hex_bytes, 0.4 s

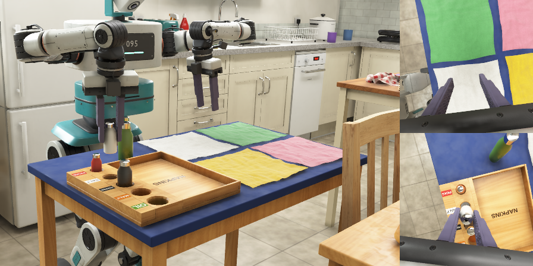R -215 338 1186, -4 99 13, 94 -1 35, 32. L 39 347 1656, 13 98 11, 66 0 -75, 64. Base. Camera 480, 1 26 97, 100 -3 0

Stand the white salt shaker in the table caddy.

7D27FC9338047FD7F0CBF80080080080080080080A800800800
